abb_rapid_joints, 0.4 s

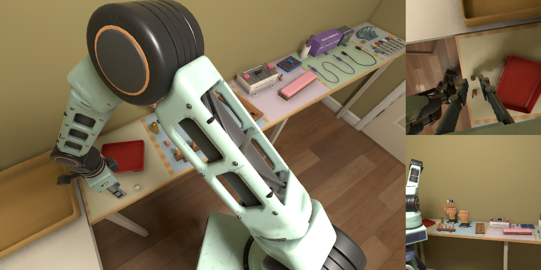R joints -61 47 24 102 -29 37 -41, 119 493 62, -1 0 -100, 60 80 0, 31. Torso joints 365. Base. Camera -12 153 728, 53 15 -84, 26 -96 0
MoveAbsJ [-61.1,47.2,24.3,101.6,-29.1,37.4,-41.3], vmax, fine, tool0;
g_MoveTo 31.4;
Set_torso [364.8];
Set_base [0.0,0.0,0.0];

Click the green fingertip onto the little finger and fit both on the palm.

MoveAbsJ [-62.1,50.9,22.5,101.8,-31.7,33.6,-41.5], vmax, fine, tool0;
